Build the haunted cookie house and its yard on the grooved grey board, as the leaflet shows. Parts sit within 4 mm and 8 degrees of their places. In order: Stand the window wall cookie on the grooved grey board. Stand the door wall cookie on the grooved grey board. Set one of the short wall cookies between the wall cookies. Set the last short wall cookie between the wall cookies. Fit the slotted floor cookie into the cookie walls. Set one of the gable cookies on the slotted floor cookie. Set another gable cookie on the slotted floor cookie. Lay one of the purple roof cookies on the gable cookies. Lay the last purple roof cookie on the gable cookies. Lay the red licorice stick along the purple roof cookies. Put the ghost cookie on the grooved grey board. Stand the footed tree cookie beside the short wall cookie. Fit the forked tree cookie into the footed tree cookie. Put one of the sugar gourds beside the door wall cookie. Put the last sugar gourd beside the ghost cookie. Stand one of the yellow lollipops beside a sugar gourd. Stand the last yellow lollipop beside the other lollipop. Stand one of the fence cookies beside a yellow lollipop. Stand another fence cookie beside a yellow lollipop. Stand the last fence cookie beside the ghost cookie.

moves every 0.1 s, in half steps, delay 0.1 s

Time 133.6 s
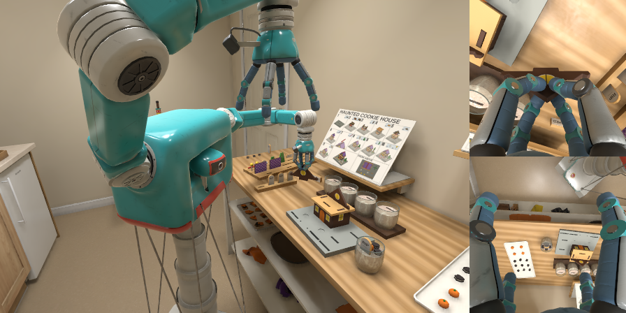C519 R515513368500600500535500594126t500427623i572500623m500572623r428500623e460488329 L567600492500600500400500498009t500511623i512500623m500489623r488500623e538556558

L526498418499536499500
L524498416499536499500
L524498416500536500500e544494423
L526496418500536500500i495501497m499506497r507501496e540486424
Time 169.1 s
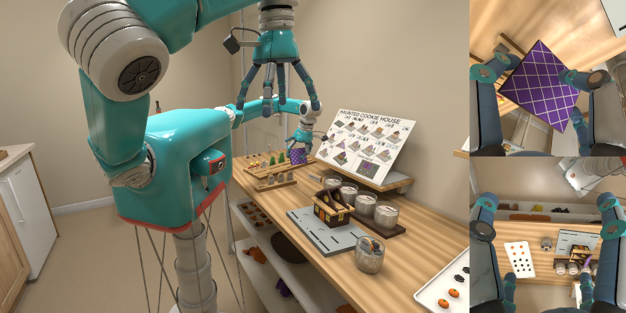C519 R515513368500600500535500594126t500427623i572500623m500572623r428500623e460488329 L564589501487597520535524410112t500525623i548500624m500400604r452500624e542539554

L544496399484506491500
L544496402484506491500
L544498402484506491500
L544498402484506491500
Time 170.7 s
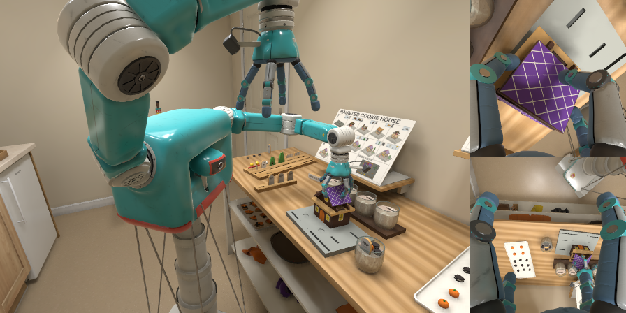C519 R516513368500600500534500594126t500427623i572500623m500572623r428500623e461488329 L586610453502600495528495404112t500525623i548500624m500400604r452500624e556556522

hold
L499498501497498500500
L499500501494498500500
L499500501493498498500
L499498501
L499498501497500500500
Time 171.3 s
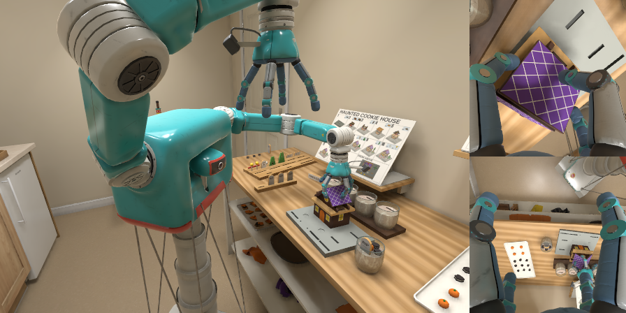C519 R516513368500600500534500594126t500427623i572500623m500572623r428500623e461488329 L586610453502600492529491405112t500525623i548500624m500400604r452500624e555557524

hold
hold
hold
L499500501
L499504501
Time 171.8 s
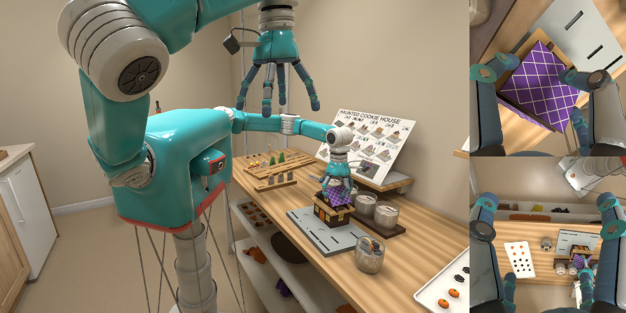C519 R516513368500600500535500594126t500427623i572500623m500572623r428500623e461488329 L586610453502600491529491405112t500525623i548500624m500400604r452500624e555557524

L497506500
L499504499
hold
hold
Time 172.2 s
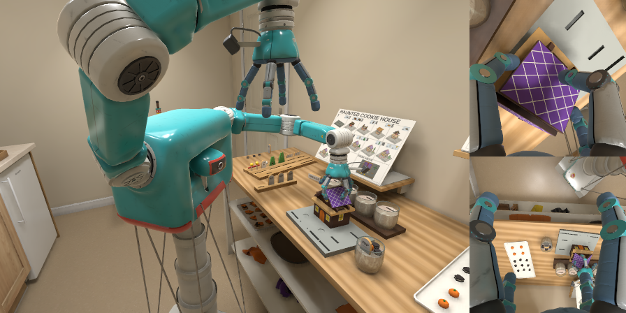C519 R516513368500600500535500594126t500427623i572500623m500572623r428500623e460488329 L586612453502600491529491405112t500525623i548500624m500400604r452500624e555558524

hold
L499500501
L499502501
hold
hold
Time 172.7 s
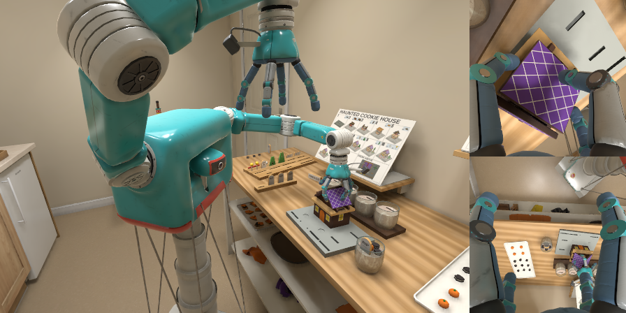C519 R516513368500600500534500594126t500427623i572500623m500572623r428500623e460488329 L586612453502600491529491405112t500525623i548500624m500400604r452500624e555558524

hold
Li506500500r494500500
hold
Li506500500r494500500
Lr495500500
Lr498500500
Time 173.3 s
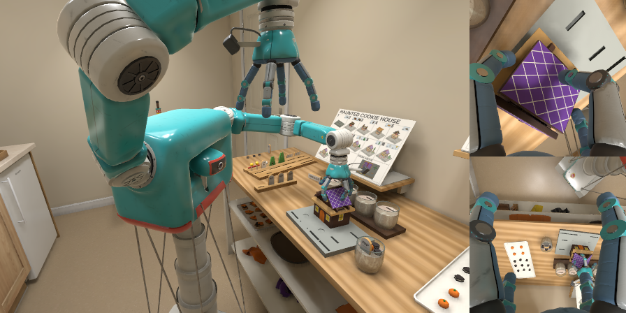C519 R516513368500600500535500594126t500427623i572500623m500572623r428500623e461488329 L586613453502600491529491405112t500525623i555500624m500400604r445500624e555558524

hold
Lt500500499i500500499
Lt500499499
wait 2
L497480500
L497462500
L499448501
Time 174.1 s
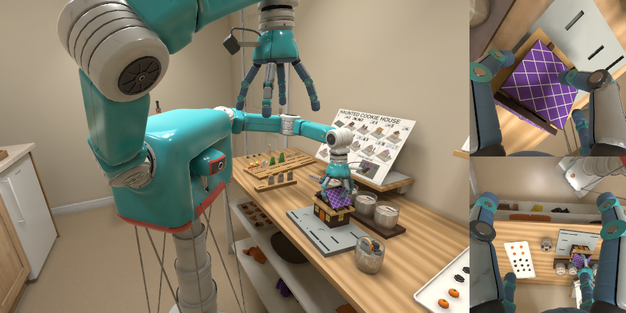C519 R516513368500600500534500594126t500427623i572500623m500572623r428500623e461488329 L586609453502600491529491405111t500524622i555500623m500400604r445500624e555557524

L499446501
L499464501
hold
hold
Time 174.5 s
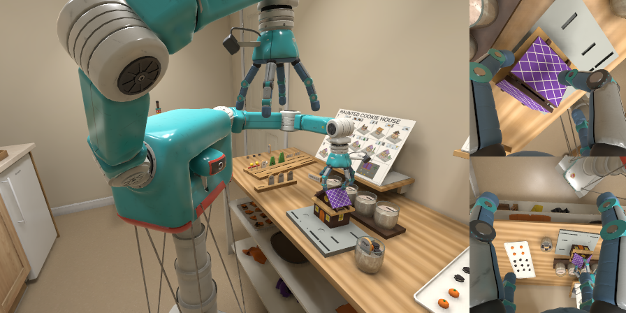C519 R516513368500600500534500594126t500427623i572500623m500572623r428500623e461488329 L586602453502600491529491405111t500524622i555500623m500400604r445500624e556553524

hold
L494478508t500496501i491500500m500536518r507500499
L489462521500502500500i487500500m500540518r510500499
L476470551501506499500t500496501i487500500m500533513r511500499
L464488580501508499500i488500500m500520503r512500500
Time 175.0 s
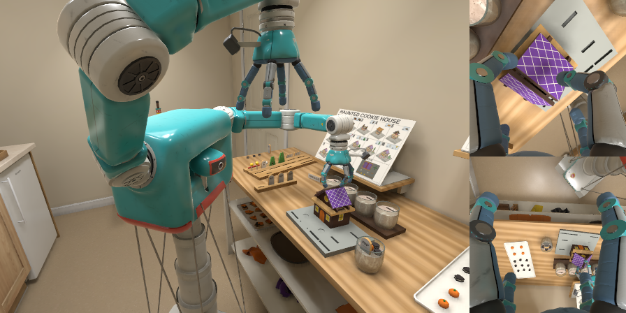C519 R516513367500600500534500594126t500427623i572500623m500572623r428500623e460488329 L585597456502600491528491404077t500521623i546500623m500431621r452500623e554550529

L457502595501510499500i488500500m500515501r512500500
L454506598501510499500t500499500i488500500m500514500r512500500
L454510598503510500500i488500500m500513500r512500500
L455508597503510500500i488500500m500513500r512500500
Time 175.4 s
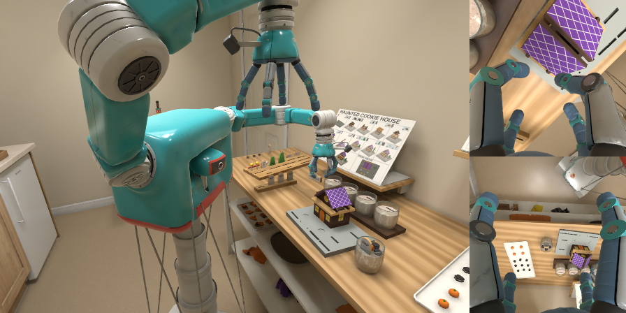C519 R515513368500600500534500594126t500427623i572500623m500572623r428500623e461488329 L576598477503600492521492403056t500519623i532500623m500450623r466500623e545548550

L455510600503510500500i489500500m500513500r512500500
L454508598503510500500i495500500m500512500r510500500
L454508598503510500500i495500500m500512500r505500500
L454508598503512500500m500511500r503500500
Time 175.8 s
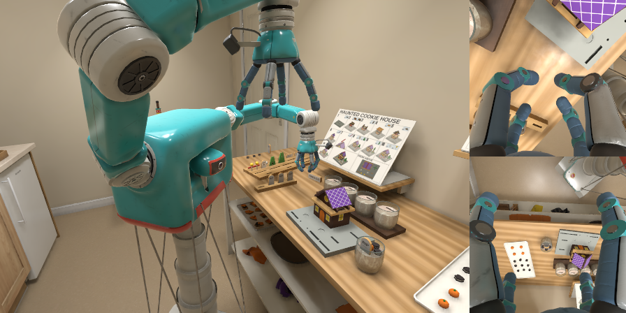C519 R516513368500600500534500594126t500427623i572500623m500572623r428500623e461488329 L566601498502600494513493401042t500519623i522500623m500464623r478500623e529540567

L455510597503512500500m500511500r502500500
L455510600503510500500m500511500
L455510600503510500500t500497499i496500498m500502499r504500498
L455508600503510500500t500494497i491500496m500505497r509500496
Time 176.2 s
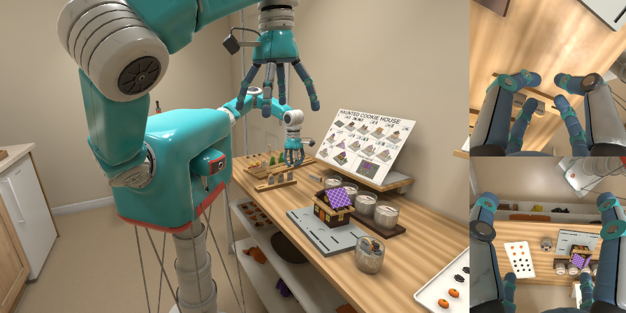C519 R515513368500600500534500594126t500427623i572500623m500572623r428500623e461488329 L556603519502600495505495400029t500519623i519500623m500476623r481500623e510524575

L455508597503510500500t500501500i500500501m500502500r499500500
L456510598503510500500m500504501e430436493
L455510600503510500500i505500502
L455508600503510500500r498500501
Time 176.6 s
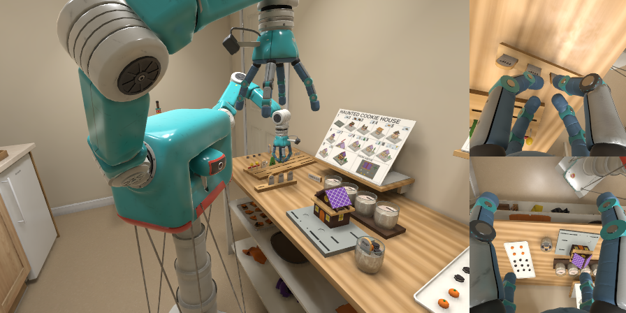C519 R515513368500600500535500594126t500427623i572500623m500572623r428500623e461488329 L547606540501600496498496400026t500519623i517500623m500479623r482500622e494509574

L455508600503512500500
L456510598501512501500
L455510600501510501500
L456510598503510500500
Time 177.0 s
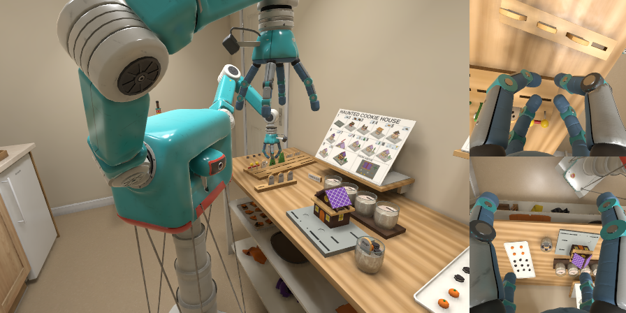C519 R515513368500600500534500594126t500427623i572500623m500572623r428500623e461488329 L537608561501600497491497400025t500519623i519500623m500481623r481500623e486502571

L456508598503512500500
L455508600503512500500
L455512600503510500500
L455518597503510500500
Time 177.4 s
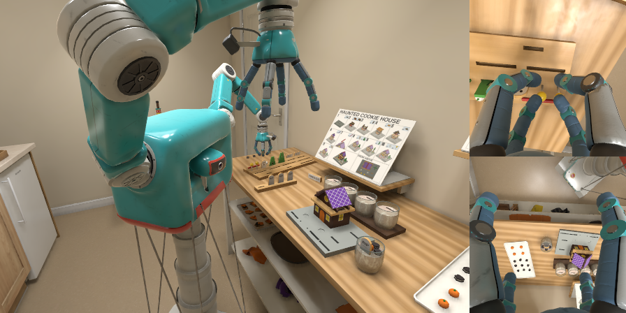C519 R515513368500600500534500594126t500427623i572500623m500572623r428500623e461488329 L527611583501600498483499401025t500519623i519500623m500481623r481500623e480503572

L460534590503510500500
L465552577501510501500
L474572558501508501500
L485582535
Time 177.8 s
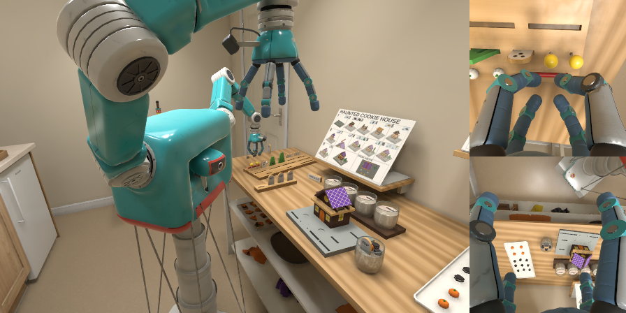C519 R515513368500600500535500594126t500427623i572500623m500572623r428500623e461488329 L519620601500600499477499403025t500519623i519500623m500481623r481500623e483511577

L493570517
L497546505
L499520501
L499504501
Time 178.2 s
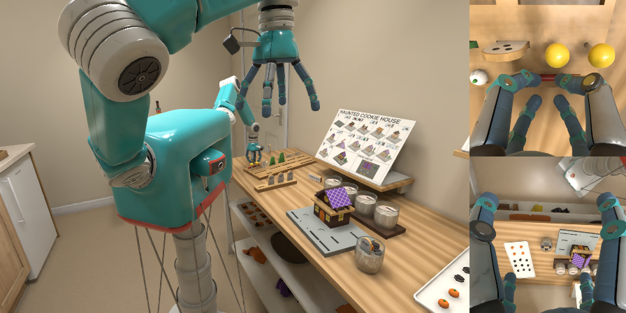C519 R515513368500600500534500594126t500427623i572500623m500572623r428500623e461488329 L518633604500600500476500403025t500519623i519500623m500481623r481500623e490517579

hold
L499498499
L499500499
L499508499
L499516499501502501500
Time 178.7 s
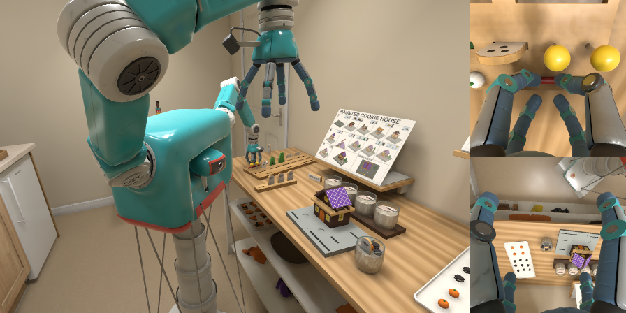C519 R515513368500600500535500594126t500427623i572500623m500572623r428500623e461488329 L517634604500600500476500403025t500519623i519500623m500481623r481500623e491518579

L500518497
L499516499
hold
hold
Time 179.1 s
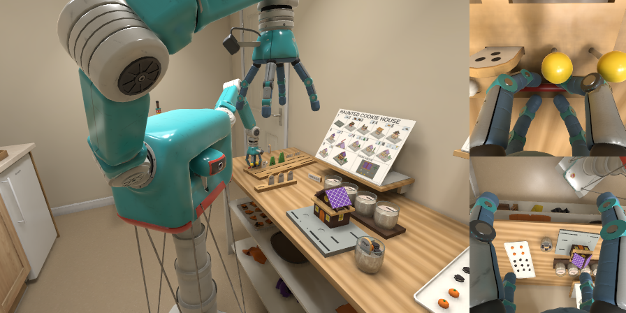C519 R515513368500600500534500594126t500427623i572500623m500572623r428500623e461488329 L517638604499600501475500403025t500519623i519500623m500481623r481500623e494520579

L500498500
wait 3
L500502500t500496500i495500500m500504500r504500500
L500506500
Lt500496500i495500500m500504500r505500500
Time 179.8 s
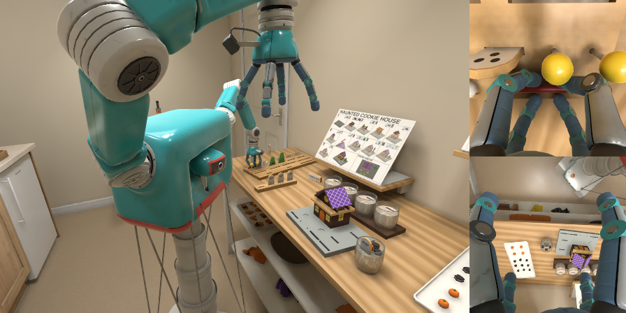C519 R515513368500600500534500594126t500427623i572500623m500572623r428500623e461488329 L518638604500600501475500403022t500517623i517500623m500482623r482500623e494520580

L497504500499500501500t500496500i495500500m500504500r504500500
Lt500496500i495500500m500505500r505500500
Lt500496500i495500500
Lt500500499i499500500m500501500r501500500
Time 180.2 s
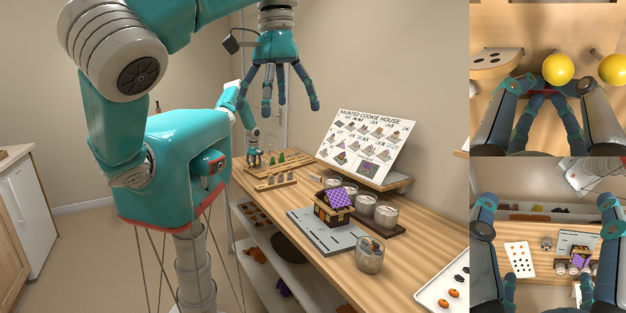C519 R515513367500600500534500594126t500427623i572500623m500572623r428500623e461488329 L517638604499600500475500403014t500513623i513500623m500486623r486500623e494521580

Lt500497498i494500497m500506497r506500497
Lt500495497i492500495m500508495r508500495
Lm500508496r508500496
hold
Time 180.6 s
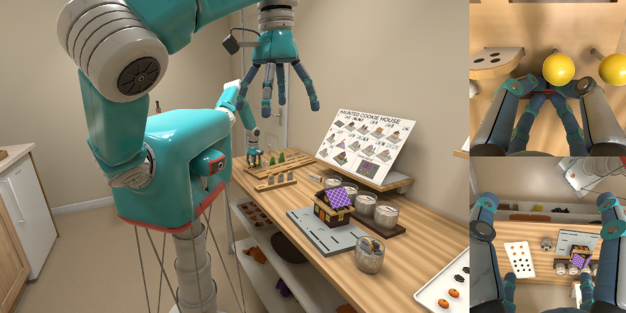C519 R515513368500600500534500594126t500427623i572500623m500572623r428500623e461488329 L518638604499600500475500403010t500512622i511500622m500488622r488500622e494521580

Lm500506497r506500497
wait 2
L499490499
L499480499
L499470501
L499462499t500496498i491500496m500509496r508500496
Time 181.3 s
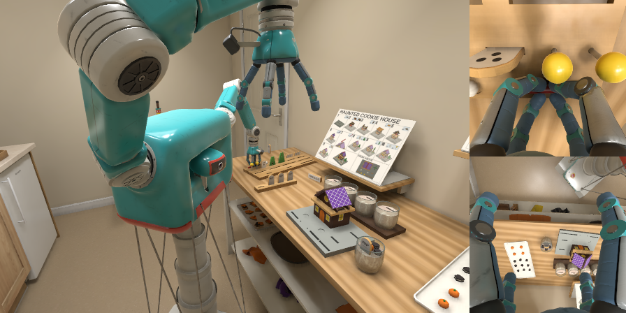C519 R515513368500600500534500594126t500427623i572500623m500572623r428500623e461488329 L517636604499600500475500403010t500511622i511500622m500488622r488500622e492518579

L500444497t500495497i490500495m500510495r510500495
L507424493
L522412477
L539414460500502500500
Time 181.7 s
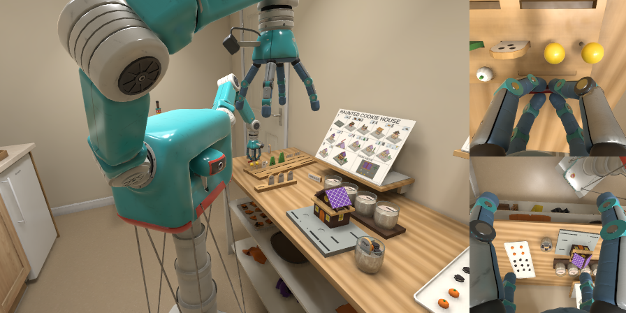C519 R515513368500600500534500594126t500427623i572500623m500572623r428500623e461488329 L519623602499600500475500403009t500511621i511500622m500488622r488500622e484510576

L558434442500504500500
L573458432500504500500
L579478424500504500500e524506503
L578486419500506500500
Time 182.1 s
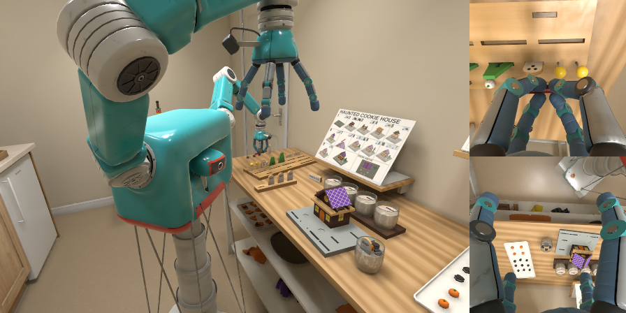C519 R515513368500600500534500594126t500427623i572500623m500572623r428500623e461488329 L532611590499600501473500404009t500511621i511500622m500488622r488500622e485506574

L575486416499506499500
L570486413499504499500
L569486412499504499500
L564488410499504499500
